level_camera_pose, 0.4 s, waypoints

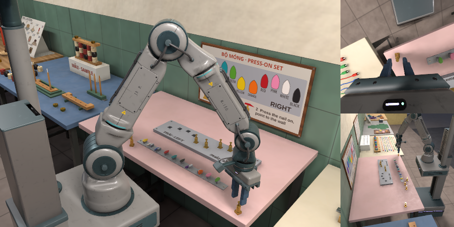R 221 693 787, 0 100 0, -47 0 88, 30. Base. Camera 1581, 0 45 89, 100 -1 0
R555673447500600500453500588030 B500500500

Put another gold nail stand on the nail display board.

R556683447500600500450500586030
